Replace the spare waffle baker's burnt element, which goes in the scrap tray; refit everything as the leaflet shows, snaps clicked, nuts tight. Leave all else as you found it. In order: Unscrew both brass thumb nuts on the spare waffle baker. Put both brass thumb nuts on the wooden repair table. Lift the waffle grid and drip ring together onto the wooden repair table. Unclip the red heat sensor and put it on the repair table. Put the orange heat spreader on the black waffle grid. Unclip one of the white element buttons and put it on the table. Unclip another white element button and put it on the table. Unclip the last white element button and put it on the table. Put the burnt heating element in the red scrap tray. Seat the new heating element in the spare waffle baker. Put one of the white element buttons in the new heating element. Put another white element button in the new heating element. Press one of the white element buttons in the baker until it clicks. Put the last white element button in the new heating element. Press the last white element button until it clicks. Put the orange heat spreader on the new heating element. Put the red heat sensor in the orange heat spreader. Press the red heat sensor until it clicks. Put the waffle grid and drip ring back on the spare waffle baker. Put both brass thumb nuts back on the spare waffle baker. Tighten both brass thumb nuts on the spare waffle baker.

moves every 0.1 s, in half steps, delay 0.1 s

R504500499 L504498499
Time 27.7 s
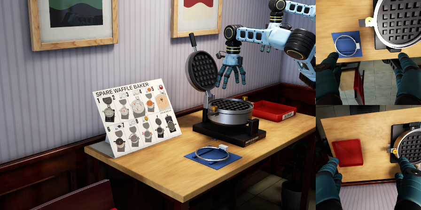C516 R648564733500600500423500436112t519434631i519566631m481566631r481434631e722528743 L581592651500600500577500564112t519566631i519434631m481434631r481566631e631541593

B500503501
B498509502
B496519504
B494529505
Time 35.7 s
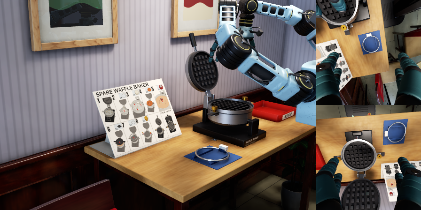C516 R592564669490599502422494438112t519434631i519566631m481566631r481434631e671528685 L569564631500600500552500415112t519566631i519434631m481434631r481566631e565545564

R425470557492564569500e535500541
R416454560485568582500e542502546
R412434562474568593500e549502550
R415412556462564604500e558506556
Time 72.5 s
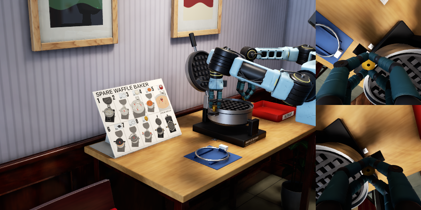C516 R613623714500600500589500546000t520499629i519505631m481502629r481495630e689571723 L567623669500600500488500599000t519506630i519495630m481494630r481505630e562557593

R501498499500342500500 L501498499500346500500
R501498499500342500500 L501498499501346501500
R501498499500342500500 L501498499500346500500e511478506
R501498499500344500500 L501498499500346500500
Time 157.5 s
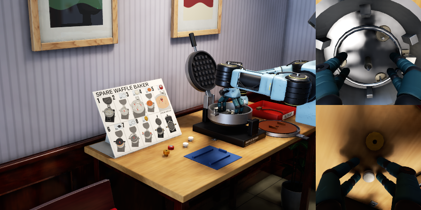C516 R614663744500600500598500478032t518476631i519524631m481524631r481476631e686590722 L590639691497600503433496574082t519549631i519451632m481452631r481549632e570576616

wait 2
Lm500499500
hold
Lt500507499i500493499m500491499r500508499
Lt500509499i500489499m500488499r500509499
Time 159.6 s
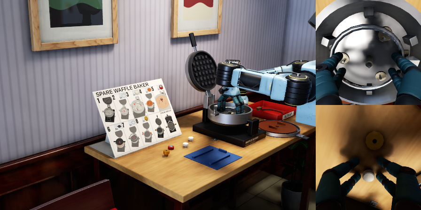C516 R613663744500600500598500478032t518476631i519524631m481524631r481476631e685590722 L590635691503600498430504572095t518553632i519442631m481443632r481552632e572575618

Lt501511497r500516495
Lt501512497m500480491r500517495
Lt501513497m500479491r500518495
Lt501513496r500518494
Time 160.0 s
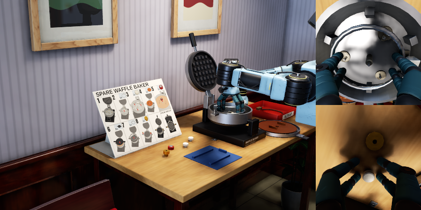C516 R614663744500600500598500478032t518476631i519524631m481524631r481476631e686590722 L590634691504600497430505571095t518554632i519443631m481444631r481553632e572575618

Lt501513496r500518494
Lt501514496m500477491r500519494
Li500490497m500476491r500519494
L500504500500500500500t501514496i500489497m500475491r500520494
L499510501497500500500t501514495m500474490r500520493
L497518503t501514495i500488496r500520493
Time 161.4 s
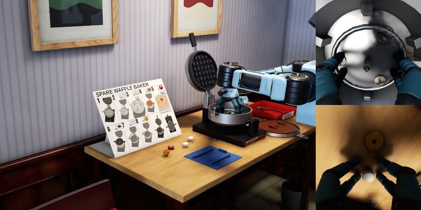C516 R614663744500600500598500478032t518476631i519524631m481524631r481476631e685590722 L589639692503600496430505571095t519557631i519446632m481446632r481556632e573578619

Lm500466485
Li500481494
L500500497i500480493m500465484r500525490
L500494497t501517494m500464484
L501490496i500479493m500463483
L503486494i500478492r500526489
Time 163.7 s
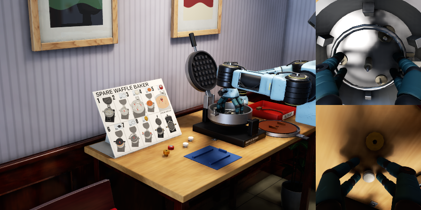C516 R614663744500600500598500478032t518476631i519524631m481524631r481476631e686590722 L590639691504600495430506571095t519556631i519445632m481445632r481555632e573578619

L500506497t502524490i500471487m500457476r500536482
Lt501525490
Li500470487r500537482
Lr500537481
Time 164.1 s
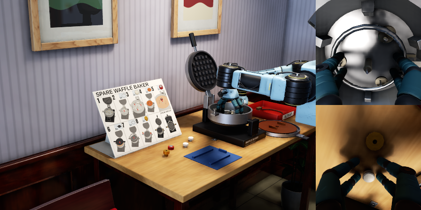C516 R614663744500600500598500478032t518476631i519524631m481524631r481476631e685590722 L590640691504600495430506571095t519556631i519445632m481446632r481555632e573578619

Lt502526489i500469486r500538481
Lr500538480
Lt501515495i500482493m500473488r500524490
Lt500494499i500505499m500502498r500497498
Lt500490499i500509499m500508499r500492499
Lt500489500i500511500m500510500r500489500
Lt500494501i500506501m500507501r500493501
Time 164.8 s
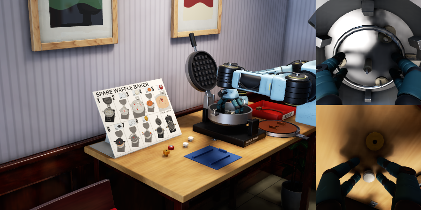C516 R614663744500600500598500478032t518476631i519524631m481524631r481476631e686590722 L590640691504600495430506571081t519548631i519451631m481451631r481550631e573578619

Lt500495500i500506500m500506500r500494500
Lt500488500i500517500m500517500r500483500
L500490497t500498500i500502500m500502500r500498500
L500478497i500499500m500499500r500500499
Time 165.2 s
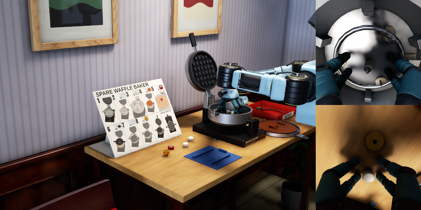C516 R614663744500600500598500478032t518476631i519524631m481524631r481476631e686590722 L590640691504600495430506571060t519539631i519462631m481462631r481538631e573578619

L500460497t500504500i500495500m500495500r500505500
L501448496i500497500m500497500
L501442496
L501442496
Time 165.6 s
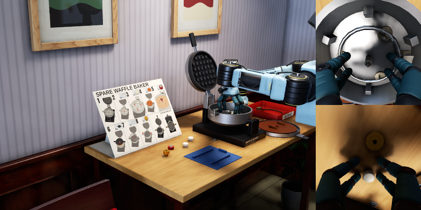C516 R614663744500600500598500478032t518476631i519524631m481524631r481476631e685590722 L590633691504600495430506571069t519543631i519457631m481457631r481543631e573575618

L500454497
hold
hold
hold
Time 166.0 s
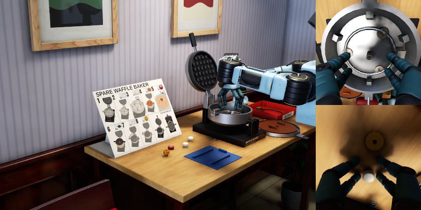C516 R614663744500600500598500478032t518476631i519524631m481524631r481476631e685590722 L590628691504600495430506571069t519543631i519457631m481457631r481543631e573572618

hold
R500498497500502500500t500504500i500496500m500497500r500504500 L480486489500506500500t500497500i500503500m500503500r500497500
Rt500505500i500495500m500495500r500505500 L458474477501510501500t500488500i500511500m500512500r500488500
Rt500505500i500495500r500505500 L424466460501518501500
R500498497500500500500t500505500i500495500m500495500r500505500 L396466445503522503500t500488500i500511500m500512500r500488500
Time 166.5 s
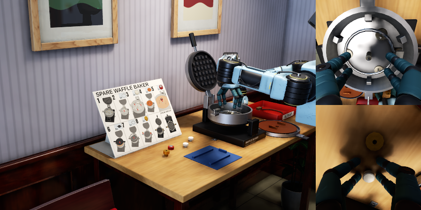C516 R614663744500600500597500478026t518479631i519521631m481521631r481479631e685590722 L586626690504600495432506573058t519536631i519462632m481462631r481538631e571571615

Rt500505500i500495500m500495500r500505500 L377470435503526503500t500499500i500502500m500502500r500498500
Rt500505500i500495500m500501500r500501500 L369474433503528503500t500493499i500510498m500510498r500490498
Rt500505500i500495500m500501500 L368482431501530501500t500496500i500505500m500505500r500495500
Rt500505500i500495500 L366492432501530501500i500505500
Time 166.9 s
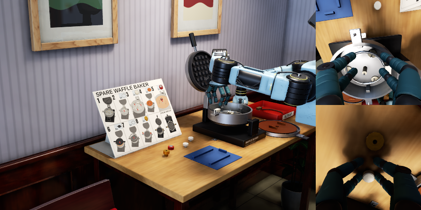C516 R613663744500600500598500478015t518485631i519516631m481520632r481481632e685590722 L568621681502600497443504582042t519529631i519471631m481471631r481529631e564570605

Rt500505500i500495500m500499500 L369512433501530501500t500495499i500507499m500507499r500493499
Rt500505500i500495500 L375534435503530503500t500488497i500518495m500518495r500482495
Rt500505500i500495500 L390566443503528503500t500501500i500501500m500499500r500501500
Rt500505500i500495500 L407594451504528501500t500504501i500496501m500495501r500505501
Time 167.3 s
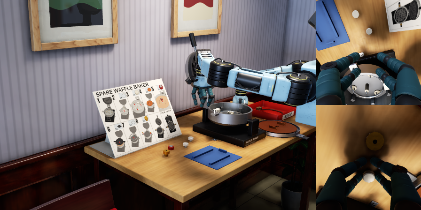C516 R613663744500600500598500478003t518491631i519510631m481521632r481481632e685590722 L548623671501600498457503590021t519519629i519482629m481483629r481517629e560573596

Rt500504500i500495500 L432616463503528503500
Rt500502498i500496498m500494498r500506498 L454628473503528503500m500495501r500505501
Rt500507496i500488494m500485495r500515495 L475616483503524503500
Rt500502498i500496497m500493498r500506498 L487596490503520503500
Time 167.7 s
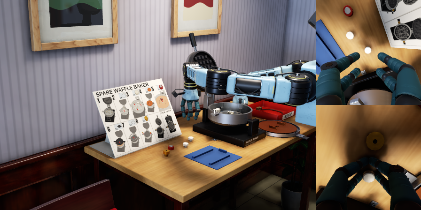C516 R613663744500600500598500478000t518494631i519507631m481520631r481482631e685590722 L537640666501600499470501596035t519526631i519475631m481475631r481525631e558581593

R503496497i500497498 L499562496
R503492497500496500500
R503472497500484500500
R503448497500466500500
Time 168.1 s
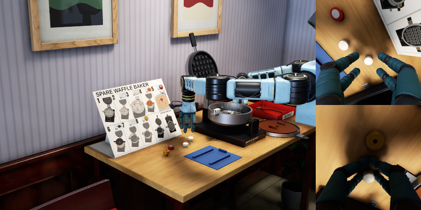C516 R613662743500600500598500479000t518494630i519507630m481519631r481482631e686589722 L536650665500600500477500597035t519526631i519475631m481475631r481525631e558584592

R500420494500436500500 L501500499
R497400491500408500500
R494390486500386500500
R490388479500376500500
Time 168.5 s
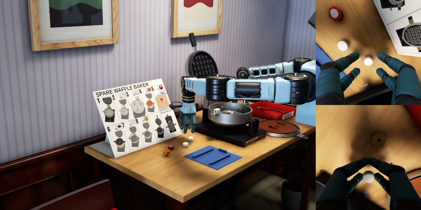C516 R613651743500600500599500512000t518494630i519507630m481519631r481482631e687584723 L536651665500600500477500597035t519526631i519475631m481475631r481525631e558584592

R485390467500374500500
R479394456500374500500e480454494
R472402443500374500500e473454490
R468414430500372500500
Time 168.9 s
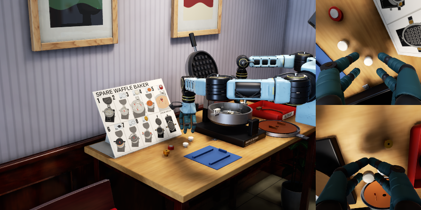C516 R610634738500600500571500571000t518494630i519507630m481519631r481482631e686577723 L536651665500600500477500597035t519526631i519475631m481475631r481525631e558584592

R462430419500372500500
R457444411500372500500
R451458405500374500500
R450472401500374500500
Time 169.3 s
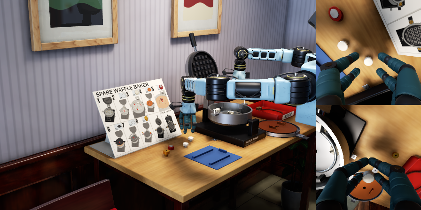C516 R604623726500600500510500599000t518494630i519507630m481519631r481482631e680573720 L536651665500600500477500597035t519526631i519475631m481475631r481525631e558584592

R448484399500374500500i500497499
R450498398500372500500
R453520403500372500500
R458542415500376500500
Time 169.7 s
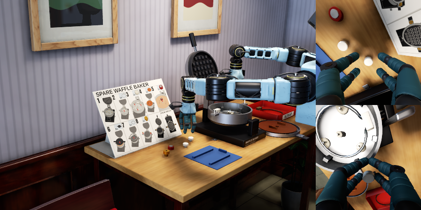C516 R596621711500600500446500584000t518494630i519507630m481519631r481482631e672572716 L536651665500600500477500597035t519526631i519475631m481475631r481525631e558584592

R471558439500398500500
R483562463499422501500
R494546483499454501500
R500526494499476501500
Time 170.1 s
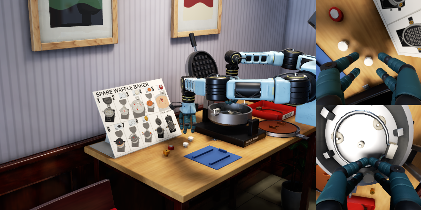C516 R591629702500600500411500545000t518494630i519507631m481519631r481482631e667577713 L535651665500600500477500597035t519526631i519475631m481475631r481525631e558584592

hold
hold
hold
hold
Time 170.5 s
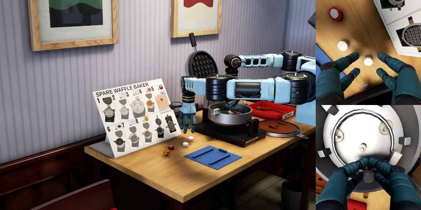C516 R591631701500600500408500539000t518494630i519507631m481519631r481482631e667577713 L535651665500600500477500597035t519526631i519475631m481475631r481525631e558584592

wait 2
R504500499 L506498500
R506500500
hold
L504498501
hold
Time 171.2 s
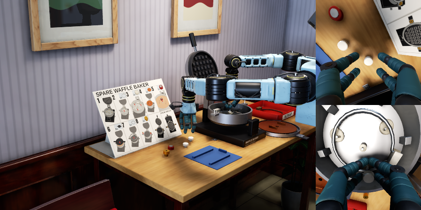C516 R591632702500600500408500539000t518494630i519507631m481519631r481482631e667577714 L536651665500600500477500597035t519526631i519475631m481475631r481525631e558584592

L503498500
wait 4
R506508494 L501516499t500498500i500503500m500503500r500497500
R509516492 L501534499t500493499i500510498m500510498r500490498
R509524492 L504548499t500497499i500505499m500504499r500496499
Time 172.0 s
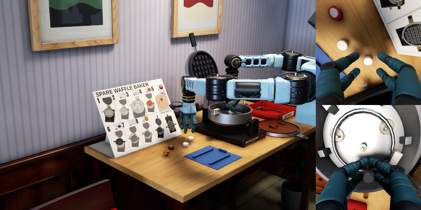C516 R591632701500600500408500539000t518494630i519507631m481519631r481482631e668578714 L536652665500600500477500597033t519525631i519476631m481476631r481524631e559585593

R507526496 L504550499500500500500t500501500i500499500m500499500r500501500
R504524499 L504546499t500503501
R504522499 L503538497m500496501
R503516500m500495499 L501526499
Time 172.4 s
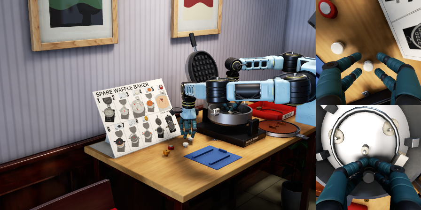C516 R592636701500600500408500539000t518494630i519507631m481519631r481482631e668579714 L536659665500600500477500597031t519524631i519477631m481477630r481523630e559588594

R503514500
hold
hold
hold
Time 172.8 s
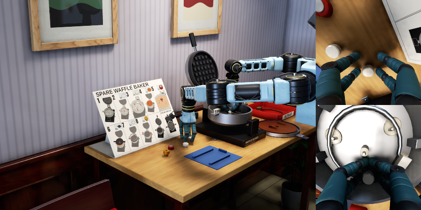C516 R592638701500600500408500539000t518494630i519507631m481519631r481482631e668580714 L536662665500600500477500597032t519524631i519476631m481476631r481524631e559589594

hold
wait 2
R504500501
hold
hold
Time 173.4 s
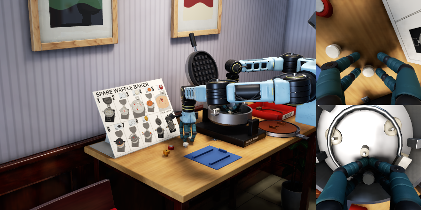C516 R592638701500600500408500539000t518494630i519507631m481519631r481482631e668580714 L536662665500600500477500597032t519524631i519476631m481476631r481524631e559589594

R504502501
hold
hold
hold
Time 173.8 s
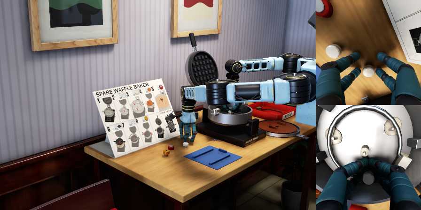C516 R592638701500600500408500539000t518494630i519507631m481519631r481482631e668580714 L536662665500600500477500597032t519524631i519476631m481476631r481524631e559589594

hold
hold
R504502504
hold
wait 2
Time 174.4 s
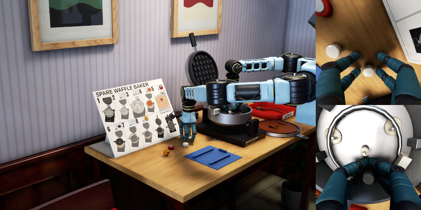C516 R592638701500600500408500539000t518494630i519507631m481519631r481482631e668580714 L536662665500600500477500597032t519524631i519476631m481476631r481524631e559589594

hold
hold
hold
R506502503500500500500 Lt500494499i500504500m500504500r500496500
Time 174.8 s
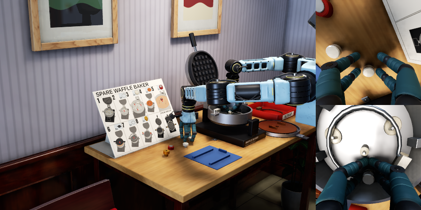C516 R592638701500600500408500539000t518494630i519507631m481519631r481482631e668580714 L536662665500600500477500597032t519524631i519476631m481476631r481524631e559589594

Rt500497500i500502499m500498499r500502499 L503498500500502500500
Rt500487501i500512501m500503500r500496500 Li500504500m500505500
R504502501500502500500t500481501i500518501m500507500r500493500 L503498500500500500500t500496500i500504500m500504500r500496500
Rt500483501i500517501m500507500r500492500 Lt500496500i500504500m500504500r500496500
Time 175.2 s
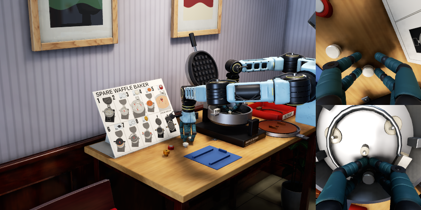C516 R592638701500600500408500538009t518487631i519512631m481520631r481480631e669580714 L536662665500600500478500597023t519519631i519480631m481480631r481520631e559589594

R503498500t500490500m500508501 L503498500500500500500i500504500m500499500r500501500
R501482501500500500500m500508501r500497500 Lt500496500i500504500m500499500
R503462503m500508501 L503498500500500500500t500496501i500504501
R510442504m500505501 Li500504500
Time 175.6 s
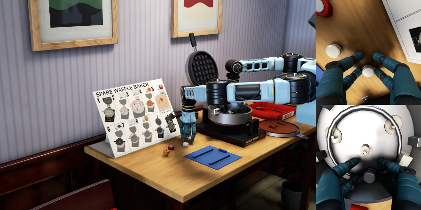C516 R593637701500600500408500539036t518474631i519526631m481526631r481474631e669579714 L536662665500600500478500597014t519514631i519484631m481479631r481521631e559589594

R524428510m500499500 L503498497500500500500t500496500i500504500
R551426523 Lt500494500i500505500
R579430537 Lt500494500i500505500
R601438549 L503498500t500495500i500505500
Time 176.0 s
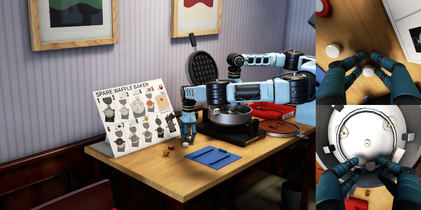C516 R596627703499600500408499539036t518474631i519526631m481527631r481474631e674575718 L536662665500600500478500597004t519509631i519489631m481479631r481521631e559589594

R616448557 Lt500496500i500505500
R623456559 Lt500499500i500501500m500502500
R625464562e617490531 Lt500494497i500508496m500510497r500491498
R624472560e617492522 Lt500498499i500504499m500505500r500496500
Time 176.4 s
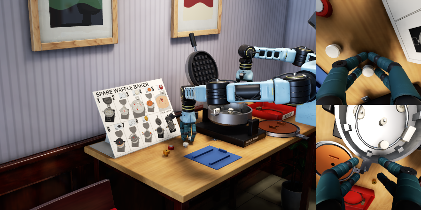C516 R613619712499600500408499539036t518474631i519526631m481526631r481474631e692573724 L536662665500600500478500597000t519506632i519492632m481480631r481521631e559589594

R618478557e612494514 L501492499500502500500i500502499m500501500r500500501
R600492547 L501472499500514500500t500496499i500505498m500504499r500496499
R578504536 L503448500500534500500
R549508522 L508422503500566500500i500506497m500505498
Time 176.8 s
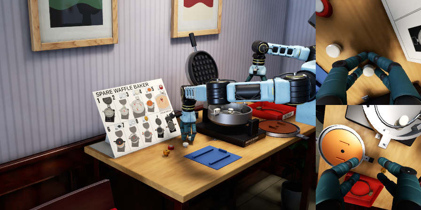C516 R630616721499600500408499539036t518474631i519526631m481526631r481474631e708572726 L536660665500600500481500598000t519505631i519492631m481481631r481521631e559588594

L517404506500594500500t500496498
L528396512500612500500e497450503
L539396517500622500500i500506498
L552402524500626500500
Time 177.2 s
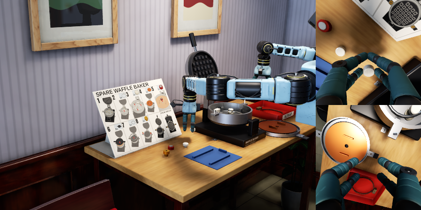C516 R634617723500600500408500539036t518474631i519526631m481526631r481474631e711573726 L539646667500600500528500596000t519504631i519492631m481482631r481520631e558581593

L562406532500626500500t500497499
L572416536500626500500i500506498
L577424539500626500500i500505498
L585432543500628500500
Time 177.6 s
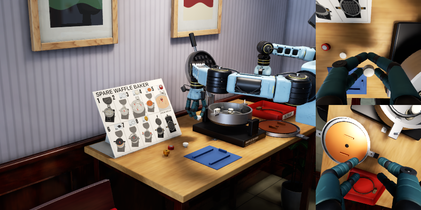C516 R635617723500600500408500539036t518474631i519526631m481526631r481474631e711573726 L548632672499600500581500558000t519505631i519492631m481482631r481520631e560575596

L587440546499628499500t500497498
L592446547499628499500
L594454547499628499500
L597466550501626499500t500498499
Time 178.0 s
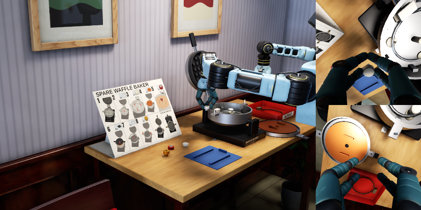C516 R635617723500600500408500539036t518474631i519526631m481526631r481474631e711573726 L561623679500600500600500494000t519505631i519492631m481482631r481520631e563572604

L597484547501626499500
L589516545501626499500i500504498
L575546536500622500500
L549564524500604500500
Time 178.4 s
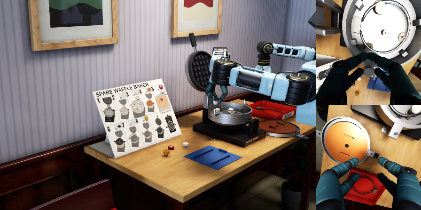C516 R635617723500600500408500539036t518474631i519526631m481526631r481474631e711573726 L575621687500600500575500433000t519505631i519493631m481482631r481520631e568573612

L528566512501578499500
L511548503501548499500
L506528497
hold
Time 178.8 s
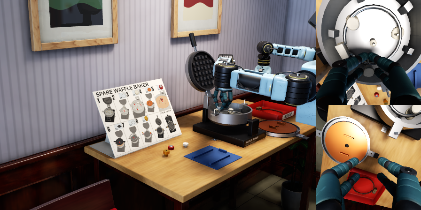C516 R635617723500600500408500539036t518474631i519526631m481526631r481474631e711573726 L580630689500600500541500409000t519505631i519492631m481482631r481520631e569577613

hold
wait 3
Li500503498
R499498496 L499500496t500498499
hold
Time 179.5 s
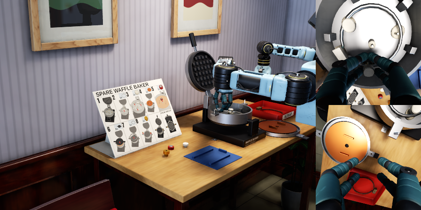C516 R635617723500600500408500539036t518474631i519526631m481526631r481474631e711573726 L580631689500600500539500408000t519505631i519492631m481482631r481520631e568577613

L497500497
hold
hold
L500498497
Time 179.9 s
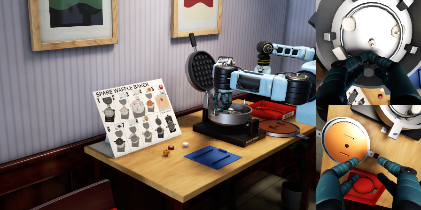C516 R634617723500600500408500539036t518474631i519526631m481526631r481474631e710573726 L580632689500600500539500408000t519505631i519492630m481482631r481520631e568577613

hold
Rt500505500i500494500m500495500r500505500
L499506496
Rt500505500m500495500 L497516497
Rt500505500i500494500m500495500r500505500 L497522497
Rt500505500i500494500m500495500r500505500 L497524497
